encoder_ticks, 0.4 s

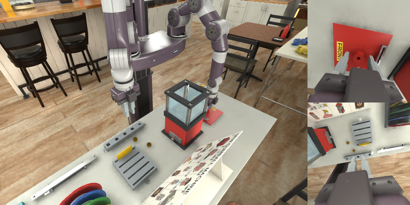R joints 38 14 29 115 0 22 -36, 302 -378 334, 0 0 -100, -3 -100 0, 17. L joints -4 58 60 58 0 4 5, 372 169 37, -1 0 -100, 3 -100 0, 58. Torso joints 872. Base. Camera 721 -618 772, -57 51 -64, 68 73 -2
2480,2206,2381,3355,2044,2298,1636,17,2008,2708,2729,2708,2050,2097,2105,58,872,0,0,2048

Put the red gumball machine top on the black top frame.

2480,2206,2382,3355,2044,2298,1636,17,2009,2745,2720,2683,2050,2093,2104,58,872,0,0,2048
